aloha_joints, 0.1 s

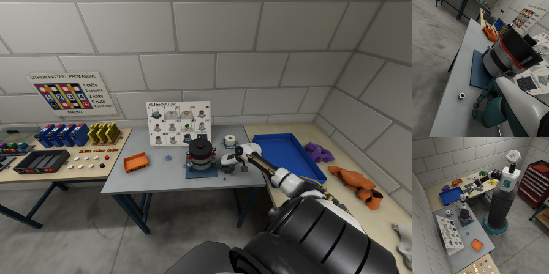R joints -4 49 85 76 -56 -49, 394 -455 15, 1 0 -100, 81 58 1, 9, tips 16 30 124, 15 64 125, 7 44 66, -10 41 59, -22 40 53. Torso joints 443. Base. Head -37 41. Camera 58 -57 733, 60 -45 -66, -60 -80 0
[-0.062, 0.846, 1.490, 1.326, -0.973, -0.859, 0.10, 0.016, 0.030, 0.124, 0.015, 0.064, 0.125, 0.007, 0.044, 0.066, -0.010, 0.041, 0.059, -0.022, 0.040, 0.053, 0.443, 0.000, 0.000, 0.000, -0.647, 0.722]

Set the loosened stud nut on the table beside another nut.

[-0.064, 0.853, 1.495, 1.330, -0.972, -0.855, 0.13, 0.015, 0.028, 0.125, 0.015, 0.066, 0.125, 0.007, 0.044, 0.072, -0.010, 0.039, 0.063, -0.022, 0.039, 0.057, 0.442, 0.000, 0.000, 0.000, -0.647, 0.721]
